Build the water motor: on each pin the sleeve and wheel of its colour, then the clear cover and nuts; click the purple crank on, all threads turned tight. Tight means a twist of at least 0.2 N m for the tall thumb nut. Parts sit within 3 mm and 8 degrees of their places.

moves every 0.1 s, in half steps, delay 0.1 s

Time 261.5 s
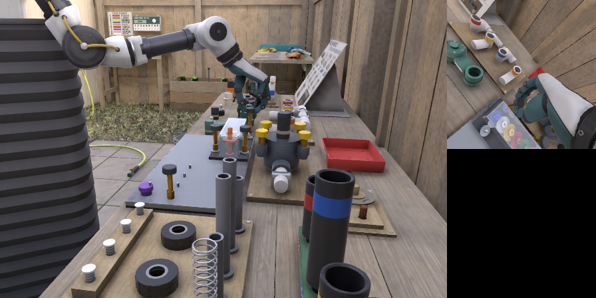C519 R521554490500600500598500520018t516528624i524560625m507562625r490543556l478541551e419515471

hold
R496494499
hold
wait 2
R496500501
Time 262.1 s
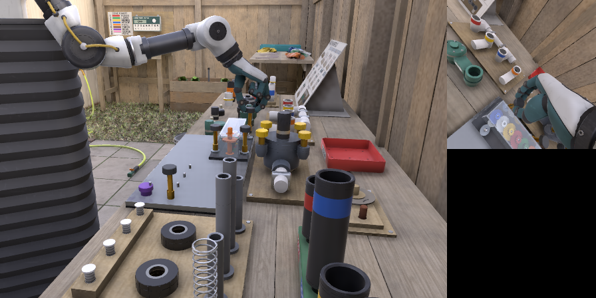C519 R521554490500600500598500520018t516528624i524560625m507562625r490543556l478541551e419515471

R496504501
R494506502
R496506501
R496506501
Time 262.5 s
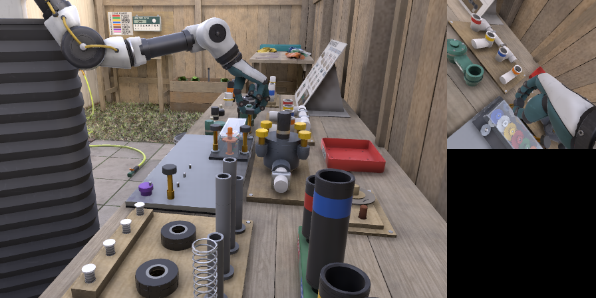C519 R520556490500600500598500520018t516528624i524560625m507562625r490543556l478541551e418515471

R498506501
R498508501
R498506501
R496504501
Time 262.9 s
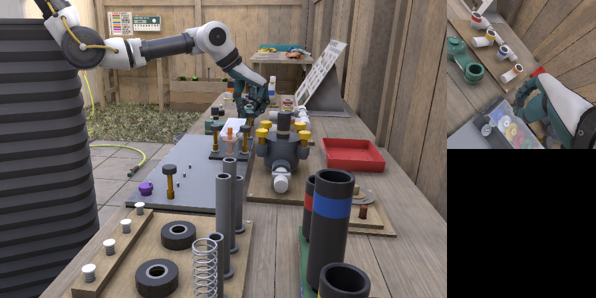C519 R520558490500600500598500520018t516528624i524560625m507562625r490543556l478541551e418515471

hold
R497500499
hold
hold
R497498499500512500500
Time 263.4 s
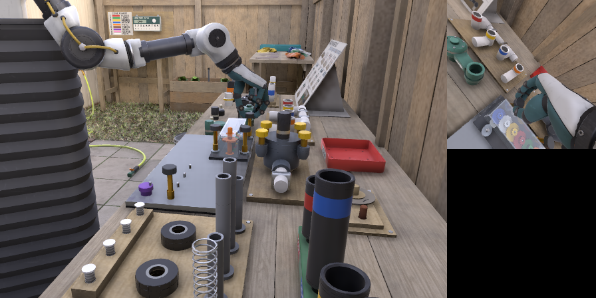C519 R520558490500600500598499520018t516528624i524560625m507562625r490543556l478541551e418515471

R497500497500528500500
R497500497498560501500t500514496i498495498
R497500497499586503500
R497498499498586501500
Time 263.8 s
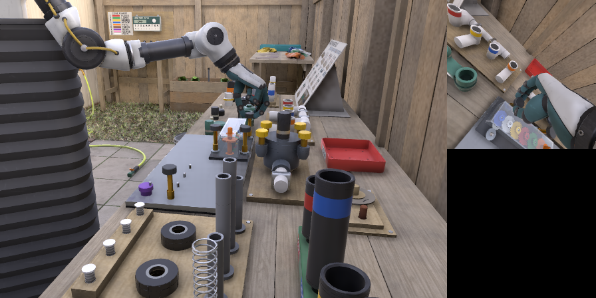C519 R520558490500600500600500493018t517528624i524561625m507562625r490543556l478541551e417515475

R496498499500566500500t499512497i499494498m499493497
R496498499500538500500t500505499i500498499m500497499
Rt500499500i500501500m500501500
Rt500497500i500503500m500503500
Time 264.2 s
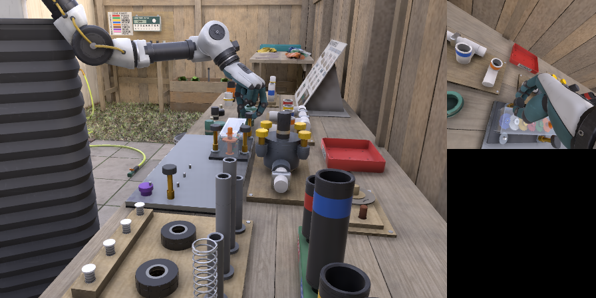C519 R521558490500600501590500456019t516528624i524561625m506563625r490543556l478541551e419513483

Rt500496500i500504500m500504500
hold
Rt501500500
R498494501t500501500i500503500m500502500r500499502l500499501
Rt499501500r500497503l501498503
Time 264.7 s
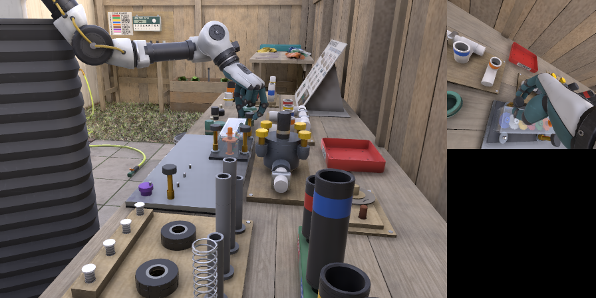C519 R520558490500600500589500455027t517524624i524565625m506567625r490543556l478541551e419513483

R503494484r500499505l501498505
R508496468t499500500r500499504
R513496478
R517496507t499503500r500500502l500500502
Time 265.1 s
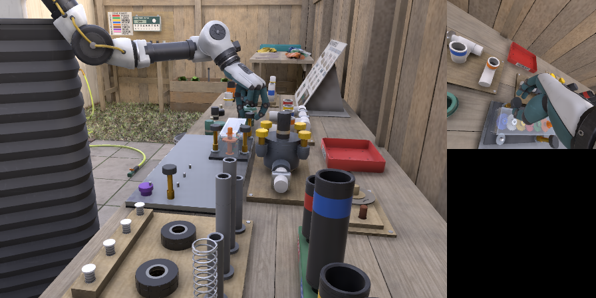C519 R521558487500600500590500455031t516522625i524568625m506568625r490540561l479539555e420513481

R520496531499500498500t500505500r500500502
R519496540t503507499r500500502l500500502
R495496546t508510499r500500502
R472496546t510513499r500500502
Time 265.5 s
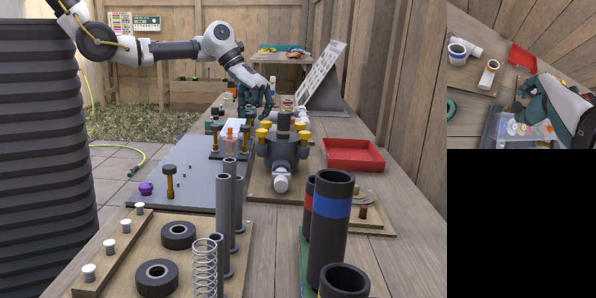C519 R523558489500600500590500456036t507517625i524568625m506569625r490540563l478539558e423511484

R456498520t506510499
R459496487t501500500l501500501
R467496461t498497500
R472498451m499491498
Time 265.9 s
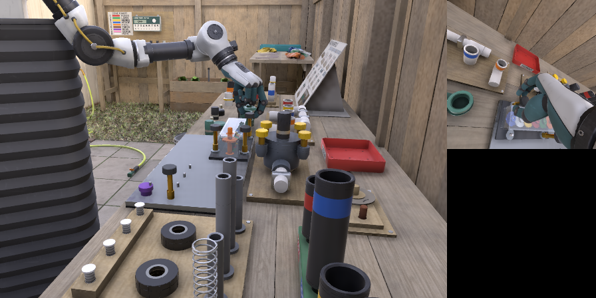C519 R519558494501600500590499456028t518529624i524568625m507576627r490540565l479539559e417514486

R499500456t498498500m499489497
R529500468i497492499
R544496493i498493499m499500500
R536496519i499499500m500502501
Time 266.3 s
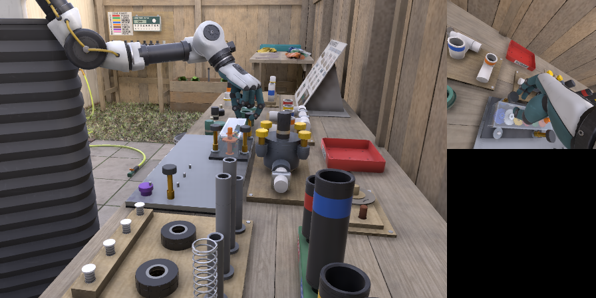C519 R519558485501600500590500456027t515526624i524569625m506566624r490540565l479539559e417515480

R524496536r500500501
R517496543t505503500
R495496546t511506501
R471496544t513511500
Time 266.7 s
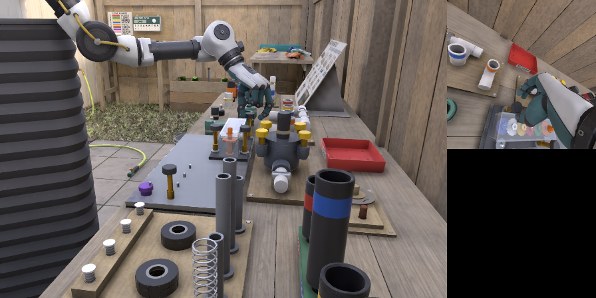C519 R523558489500600500590500456036t506517624i523568625m506568625r490540566l479539559e423511484

R455498518
R459496485t500501500
R466498459t497499500
R471500449t497498500m499491498
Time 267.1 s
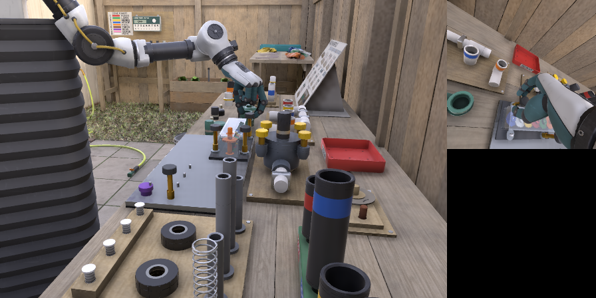C519 R519558494501600500590499456029t518527624i523568625m507576627r490540566l479539559e417514486

R497500455i500497499m499489497
R529500468i499492499m500496499
R545496495i499494499m500501500
R536496519i500499500
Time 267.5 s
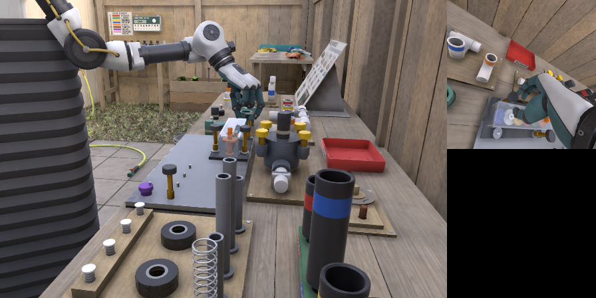C519 R519558485501600500590500456027t515525624i524569625m506566625r490540566l479539559e417515480

R523496534
R517496543i500501500
R495496546t510507500
R469496545t512511500
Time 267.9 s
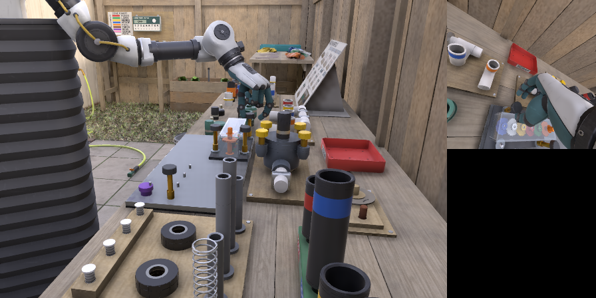C519 R524558489500600500590500456036t506517624i524568625m506568625r490540566l479539559e423511484

R455498518t506508499
R459496485t500501500
R467498461t498499500
R471500449t497498500m499491498
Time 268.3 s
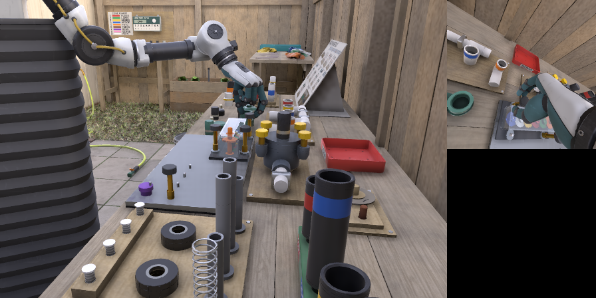C519 R519558494501600500590499456029t518527624i524568625m508576627r490540566l479539559e417514486

R497500455m499489497
R528500467i498492499
R545496495i499493499m499500500
R536496519i500499500m500502501
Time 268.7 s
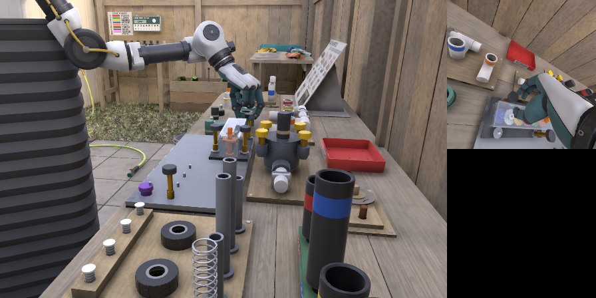C519 R518558485501600500590500456027t515526624i524569625m506566624r490540566l479539559e417515480

R523496534
R517496543t506503500
R495496546t511506500i500501500
R471496544t512511500
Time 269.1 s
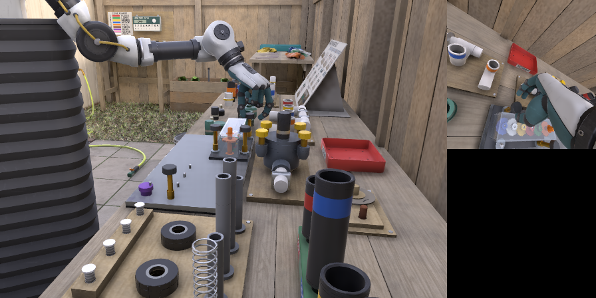C519 R523558489500600500590500456036t506517624i524568625m506568625r490540566l479539559e423511484

R455500516
R459498485t499501500
R466498459
R472500451t498498500m499491498
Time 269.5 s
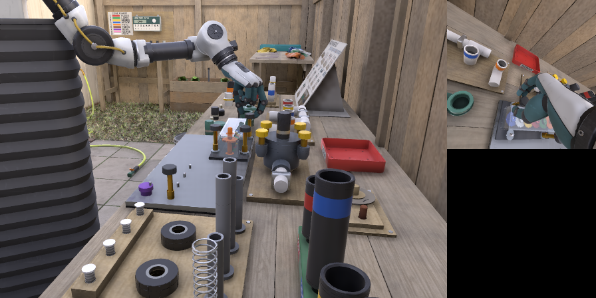C519 R519558494501600500590499456030t517527624i524568625m508576627r490540566l479539559e417514486

R497500456t499499500m499489497
R529500468i498492499m499496499
R544496493i499493499m500501500
R536496519i500498500
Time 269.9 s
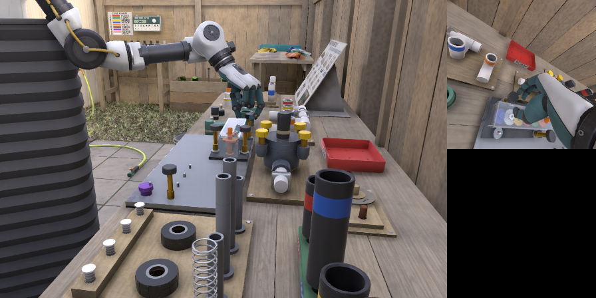C519 R519558485501600500590500456027t516526624i524569625m506566625r490540566l479539559e417515480

R524496536i500501500
R517496543
R495496546t510507500
R471496542t512511500
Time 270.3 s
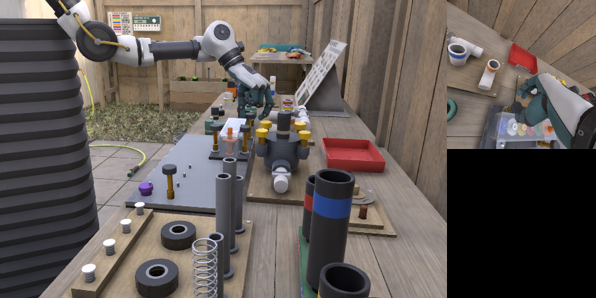C519 R524558489500600500590500456036t507517624i523568625m506568625r490540566l479539559e423511484

R455498518
R459496485t500501500
R467496461t497499500
R470500451t497498500m498491498
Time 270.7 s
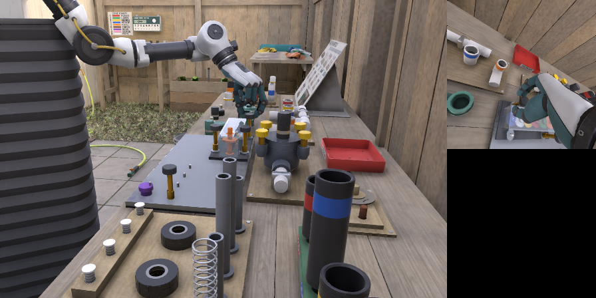C519 R519558494501600500590499456030t518527624i523568625m508576627r490540566l479539559e417514486

R492500471m498489498
R520500502i498492499
R528496518i499491499m501500500
R517496513i500493499m501502500
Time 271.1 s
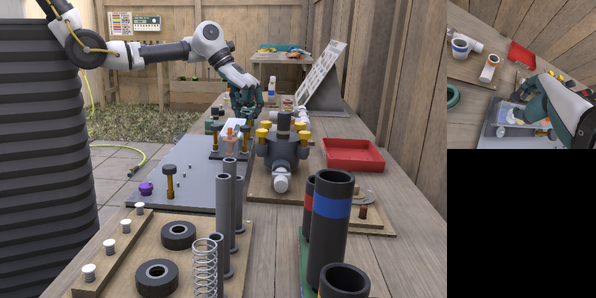C519 R518558488501600500590500455028t515525624i524571626m506566625r490540566l479539559e417515482

Ri500499500
Ri500502500
hold
hold
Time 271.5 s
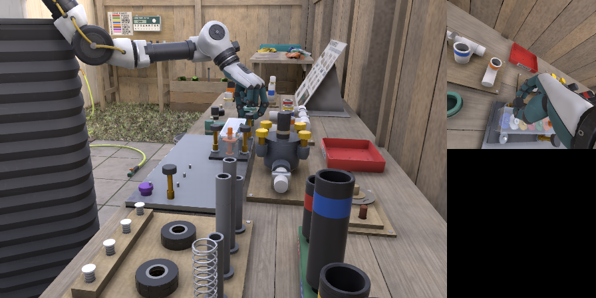C519 R520558490500600500590500455027t515525624i523567625m507568625r490540566l479539559e419513483

R504496482
R509496467
R515496482
R517496513
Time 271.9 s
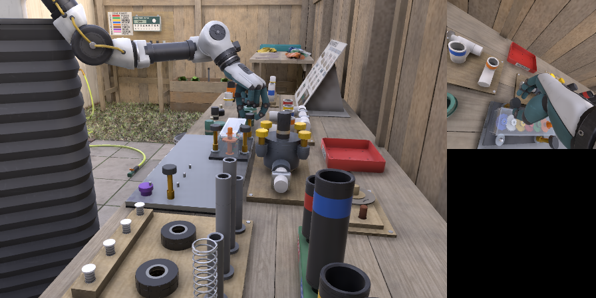C519 R521558486500600500590500455031t515522625i524568625m507568625r490540566l479539559e420513481

R518496534t501505499
R515496541t505508499
R491494548t509510499
R469494543t510513499
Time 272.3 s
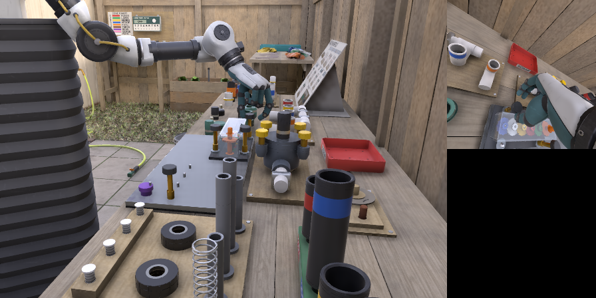C519 R523559489500600500590500456036t508517624i524568625m507568625r490540566l479539559e423511484

R456498514
R461496480t500500501
R466498457t498497501
R474500452m498491498
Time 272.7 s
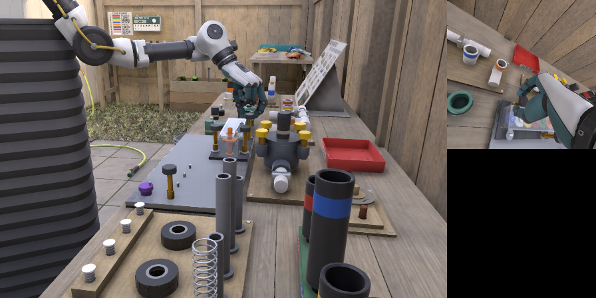C519 R519558493501600500590499456028t517529624i524568625m508576627r490540566l479539559e417514485

R504500458t499498500m498490498
R535500473i498492499m500497499
R544496499i499495500m500501500
R533496522i500499500
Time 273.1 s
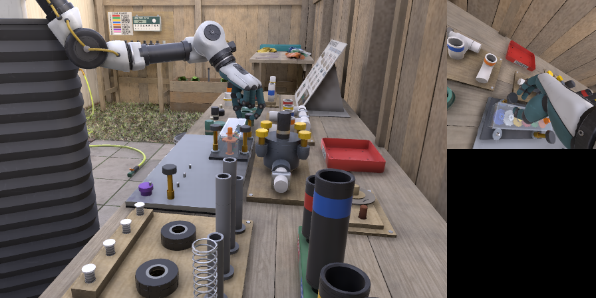C519 R519558485501600500590500456027t515526624i524569625m506566625r490540566l479539559e418514480

R522496537
R514496544t506504500
R490496548t511508500i500501500
R466496542t511511499
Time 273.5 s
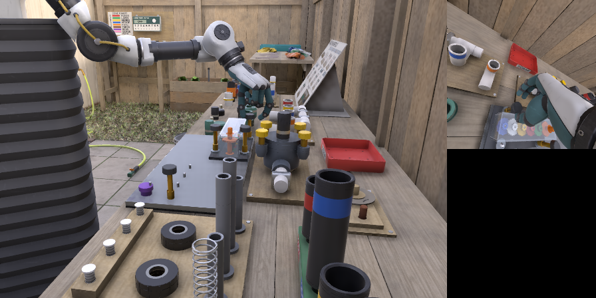C519 R523558490500600500590500456036t507517624i524568625m506568625r490540566l479539559e423511484

R455498512t504505499
R461496480t499500500
R468498456m500495499
R474500450m499490498
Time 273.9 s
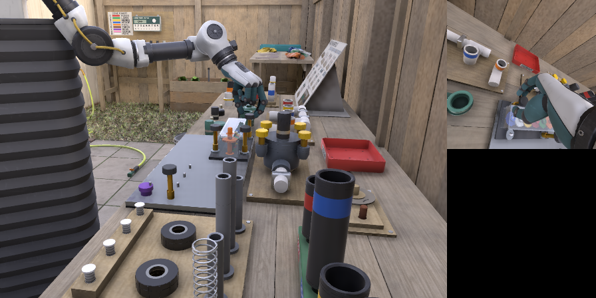C519 R519558494501600500590499456030t517527624i523568625m507577627r490540566l479539559e417514486

R504500456t499499500m500489497
R535500473i498491499m500497499
R546496498m500501500
R533496522i500499500m500502501
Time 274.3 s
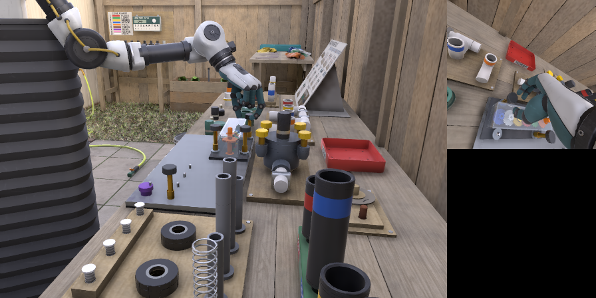C519 R519558485501600500590500456027t516526624i524569625m506566624r490540566l479539559e418515480

R522496537
R514496544t506504500
R490496548t510508500i500501500
R465496540t511512500
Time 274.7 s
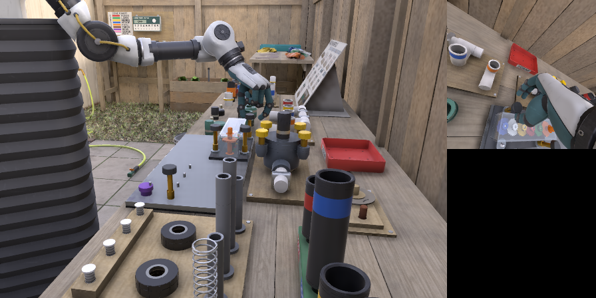C519 R524558490500600500590500456036t508517624i523568625m506568625r490540566l479539559e423511484

R455498510t504506500
R462496477t499500500
R468498456
R474500452m498490497
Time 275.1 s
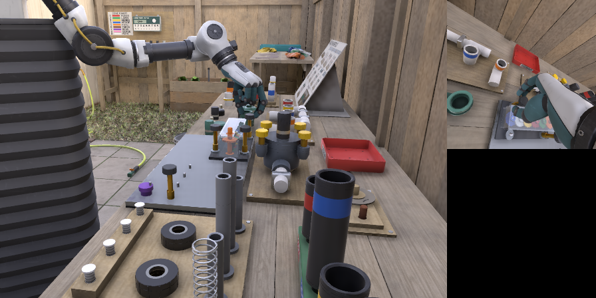C519 R519558493501600500590499456030t517527624i523568625m508576627r490540566l479539559e417514485

R504500458t499499500m499490497
R535500473i498491499m500497499
R544496499m500501500
R531496523i500499500m500502501
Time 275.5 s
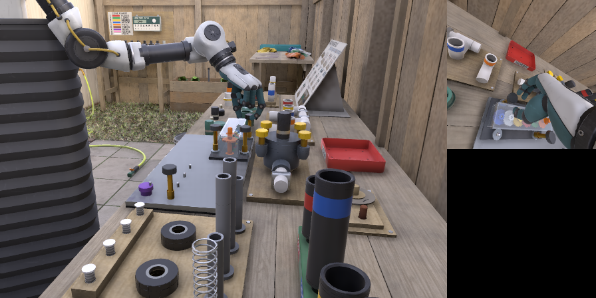C519 R519558485501600500590500456027t515526624i523569625m506566624r490540566l479539559e418514480

R522496537
R515496543i501502500
R491496546t511508500
R465496540t511512499
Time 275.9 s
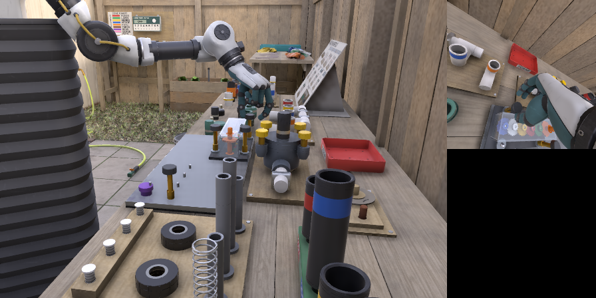C519 R524558490500600500590500456036t508517625i524568625m506568625r490540566l479539559e423511484

R453498510t504506499
R460496478t499500500
R468498456t497498500
R475500454m499490497
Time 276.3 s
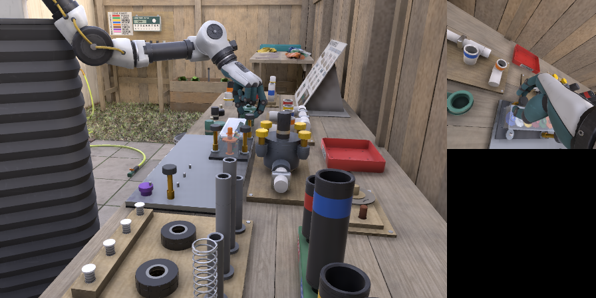C519 R519558494501600500590499456030t517527624i524569625m507576627r490540566l479539559e417514485

R498500475t499499500i498497500m499489497
R520502503i497492499
R524498515i498491499m500501500
R515498512i499494499m500502501
